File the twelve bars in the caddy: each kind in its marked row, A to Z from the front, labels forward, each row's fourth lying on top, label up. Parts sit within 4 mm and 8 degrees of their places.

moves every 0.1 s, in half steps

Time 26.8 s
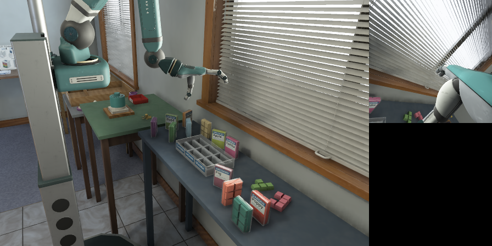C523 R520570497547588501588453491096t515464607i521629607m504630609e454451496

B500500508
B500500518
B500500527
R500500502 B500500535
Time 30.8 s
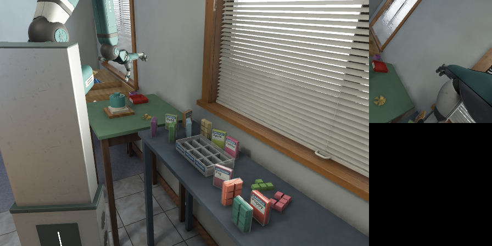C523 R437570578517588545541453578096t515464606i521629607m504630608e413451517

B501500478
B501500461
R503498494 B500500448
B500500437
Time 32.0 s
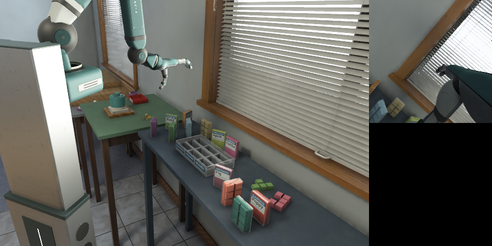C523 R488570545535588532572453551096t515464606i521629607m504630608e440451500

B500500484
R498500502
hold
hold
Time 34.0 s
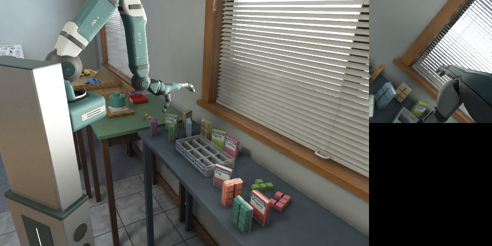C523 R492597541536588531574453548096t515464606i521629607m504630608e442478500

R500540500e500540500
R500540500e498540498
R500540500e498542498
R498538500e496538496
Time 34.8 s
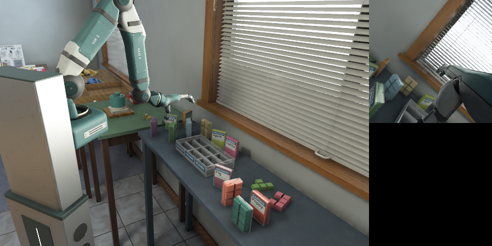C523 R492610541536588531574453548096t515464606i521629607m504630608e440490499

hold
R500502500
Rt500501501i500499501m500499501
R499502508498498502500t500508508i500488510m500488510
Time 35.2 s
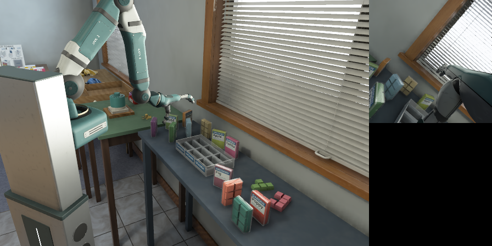C523 R492610541536588531574453548096t515464606i521629607m504630609e441490499

R496504520493494507500t500512510
R493508539487490511500i500488509m500487509
R491510555483486514500t500508506i500488508m500487508
R490512567479482516500t500505503i500488507m500488507
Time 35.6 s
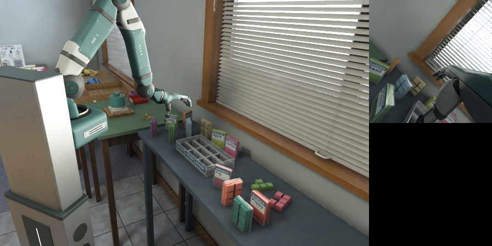C523 R490612550526593524573464558096t515476617i521614620m504614621e438489500

R488512573477480518500t500504503i500488507m500489506
R486514575475480518500t500504502i500488505m500488503
R487514577475480518500t500505503i500489503m500488501
R485514580475480518500t500508504i500491501m500488500
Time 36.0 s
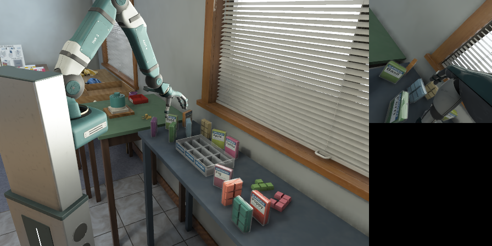C523 R487615565512599509567485573096t515482620i521599626m504599625e435490505

R485514580473480518500t500511505i500489500m500488500
R485516580473480516500t500512503i500490499m500488500
R485516578475480516500t500511502i500490500m500488500
R483516580475482516500t500509501i500489500m500488500
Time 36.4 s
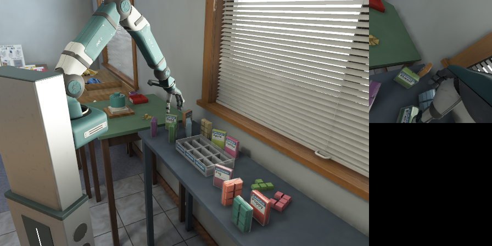C523 R484619581499600490556508582075t515496624i521587625m504584625e435496514

R483518582473482516500t500513500i500488500m500488500
R485520578475482514500t500512500i500489500m500495500
R486520569477484512500t500511500i500495500m500495500
R489522553483488510500t500511500i500497500
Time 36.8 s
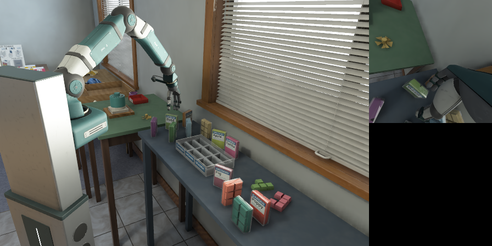C523 R481623595492596472544529585052t515509624i521575626m504576625e437507525

R491524535489492507500t500511500
R496518518t500502500i500496500
R499508506t501510499i500491499m500496499
R498500500500500500500t500503500i500498500m500499500
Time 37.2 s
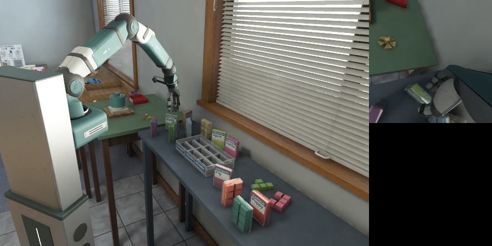C523 R480626598490594468541533585038t515518624i521569625m504572625e438514530

Rt501514498i500494498m500496499
R500500500t500500501i500505500m500502500
Rt500499500
R502510500i500506501m500503501
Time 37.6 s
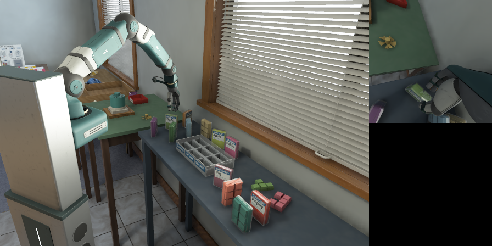C523 R480626598490594468541533585035t515522624i521571625m504573625e438514530

R500526502
R500542502
R500550500t500501500i500499500m500499500
R500548500t500505500i500495500m500495500
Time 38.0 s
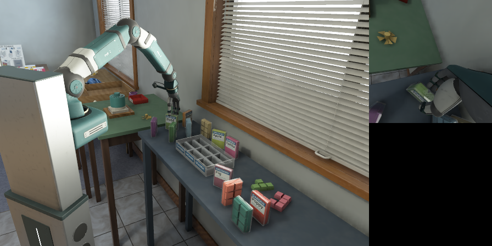C523 R480635599490594468541533585038t515520624i521573625m504574625e440519532

R500538500
R500524500i500495500m500495500
R500510500t500504500i500495500m500494500
Ri500496500m500495500
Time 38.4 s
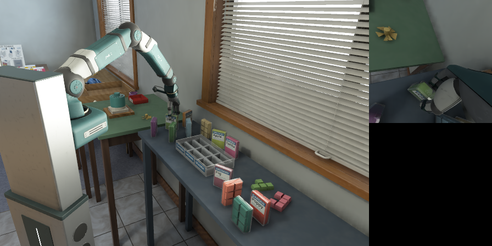C523 R480639599490594468541533585026t515526624i521567625m504567626e441522533

Rt500503500i500495500m500494500
Rt500499500i500495500m500499500
Rt500506499i500496499m500498499
Rt501518495i500491497m500495497
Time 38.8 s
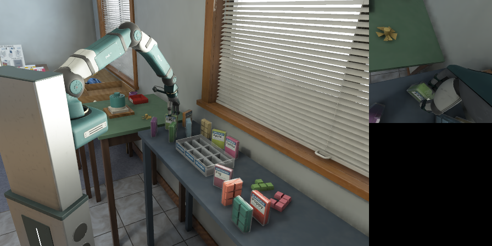C523 R480639599490594468541533585023t515526624i521564625m504565626e441522533

Rt503528490i499486494m500491496
Rt503527490i499484494m500491496
R500488500t503526491i499482494m501489496
R500470500m501489496
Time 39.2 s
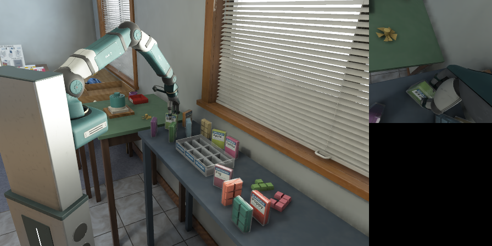C523 R480638599490594468541533585019t516530623i521564625m504564625e440521533

R502442496
R503418492t502525491i499482493
R508408477502504500500
R514410457504510500500
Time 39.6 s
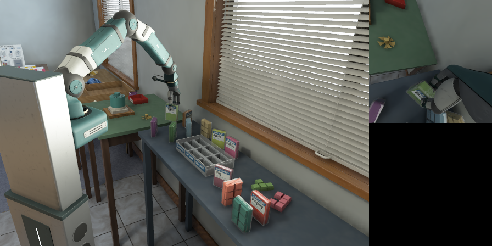C523 R481621596490595469543532585019t516530624i520564625m504564625e438511528

R520426432504516500500
R527448415504518500500
R532466403506522497500
R535478397506524497500
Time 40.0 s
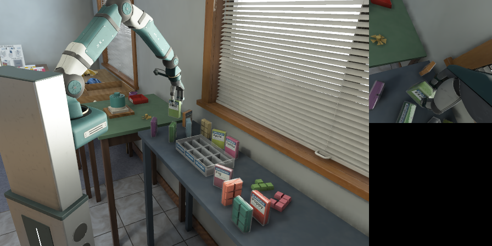C523 R487611578488596475555527579019t516530624i520564625m504564625e436498515

R535488395506526499500
R535494395506528499500
R537500394506528497500
R537504392506528497500
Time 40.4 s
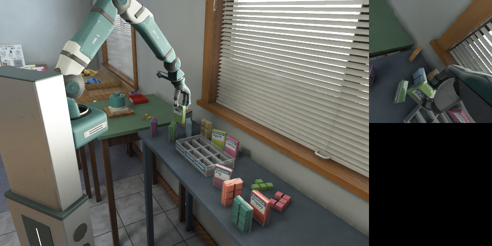C523 R493610557485597483571523567019t516530624i520564625m504564625e437490503

R535510393504528498500
R535518395504528498500
R530534407504524498500
R526548427504520498500
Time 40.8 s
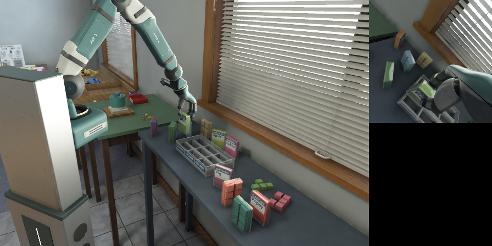C523 R499615537484598489582519553019t516530624i520564625m504564625e440488495

R518552454502512498500
R508546477
R503530492
R502512496500500500500
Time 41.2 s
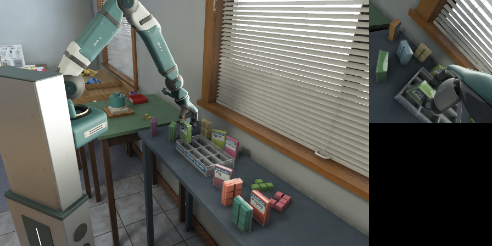C523 R501624533484598490584519550019t516530624i520564625m504564625e445492496

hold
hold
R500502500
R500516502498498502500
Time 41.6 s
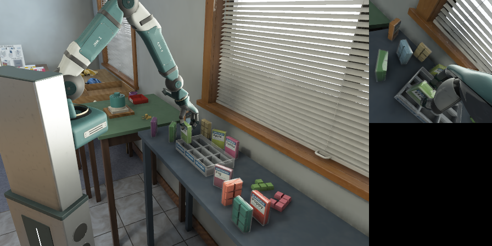C523 R501624533484598490585519550019t516530624i520564625m504564625e446493496

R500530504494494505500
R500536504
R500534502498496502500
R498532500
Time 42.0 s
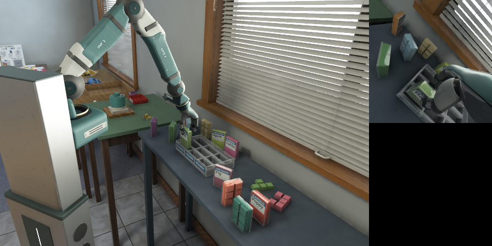C523 R501631533482598487582522552019t516530624i520564625m504564625e450497499

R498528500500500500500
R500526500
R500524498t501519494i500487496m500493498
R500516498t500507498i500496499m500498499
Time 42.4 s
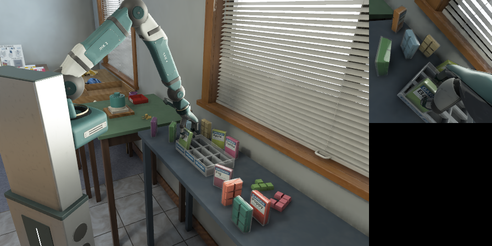C523 R501636533482598487583522552018t515529624i520563625m504563625e453501500

Rt500499500i500501500m500501500
R500504500t500497500i500503500m500503500
Rt500495500i500505500m500505500
Rt500494500i500507500m500508500
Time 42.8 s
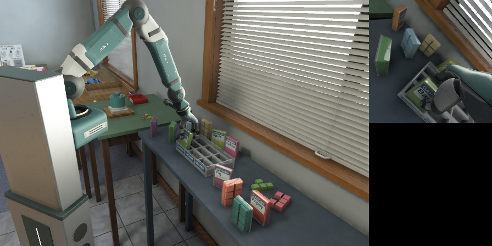C523 R501637533482597487582522552024t515527624i520566625m504566625e453501501

Ri501506500m500506500
Rm500503500
hold
hold
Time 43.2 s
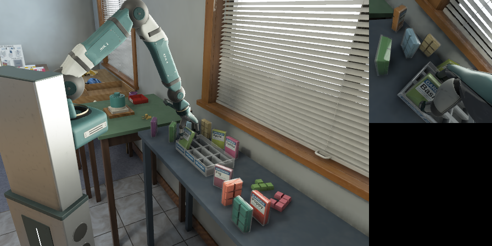C523 R501637533482598487582522552035t515522624i521572625m504572625e453501501

Rt500500501
hold
hold
hold
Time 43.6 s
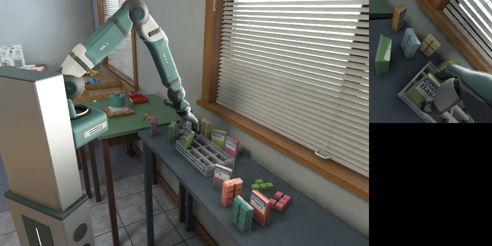C523 R501637533482598487582522552035t515522625i521572625m504572625e453501501

hold
hold
hold
hold
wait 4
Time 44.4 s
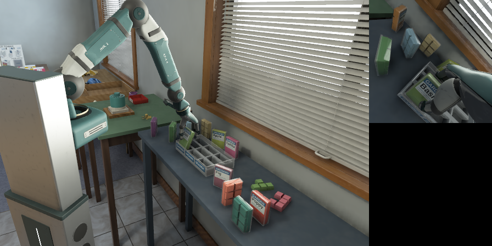C523 R501637533482598487582522552035t515522625i521572625m504572625e453501501

hold
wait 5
R502496502495500508500
R504492504489500517500
R509488507486500523500
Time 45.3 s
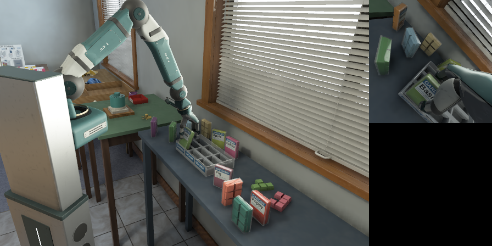C523 R502636534476596484581529551035t515522625i521572625m504572625e454502501

R513484507482500530500t500506500i500496501m500495500
R513484507482500528500
R510488505486500523500t500506500i500496500m500495500
R504494504491500513500t500505500i500493500m500495500
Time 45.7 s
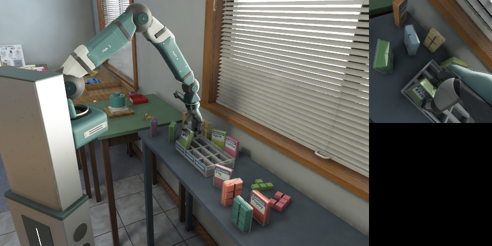C523 R503633535459587473573549547026t516527625i521569626m504567625e456506503

Rt500505500i500493500m500495500
Rt499502500i500497500m500495500
R500500500500500500500t500511497i500494498m500498499
Rt502522492i499488495m500495497
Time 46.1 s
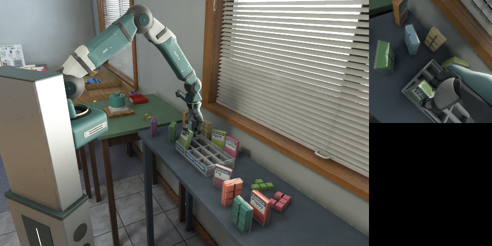C523 R503633535457586472572551546021t515528625i521566626m504564626e457506503

Rt503530488i499483494m500492496
Rt503527489i499482494
Rt503527489i499480493m500489495
R500498500
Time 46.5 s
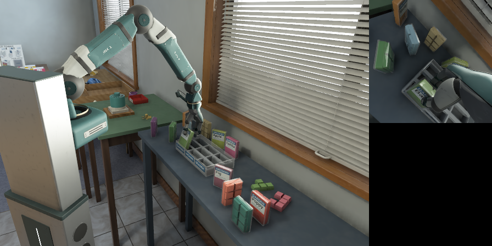C523 R503633535457586472572551546018t515532624i521566625m504565625e457506503

R498494498502500496500
R496488496505498490500
R492484495509498483500
R492484495512498479500
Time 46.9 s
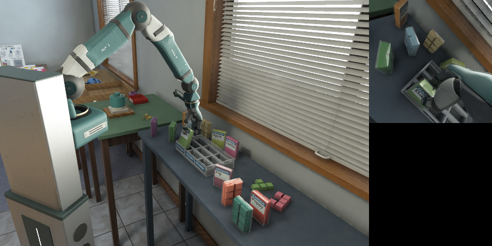C523 R503631534463590475575545549018t515532624i521566625m504565625e454503501

R489486493514498475500
R489488493516498475500
R487490493514498477500
R489492493512498479500
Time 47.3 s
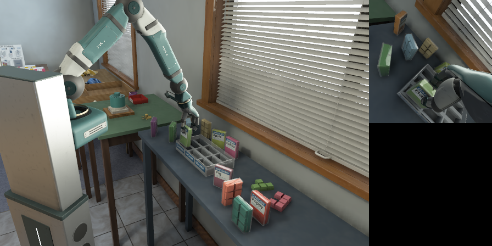C523 R501629533480597484581525553018t515532624i521566625m504565625e449496498

R494494495509498483500
R496496496505500490500
R498498498504500496500
hold
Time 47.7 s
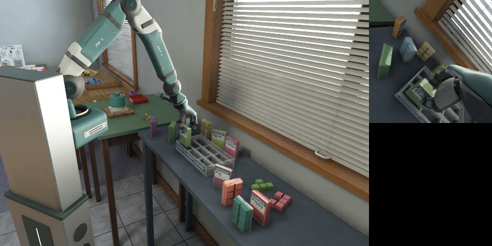C523 R500628533489599489582515555018t515532624i521566625m504565625e448494497

hold
R500508502
R498516504
R498518504500500498500
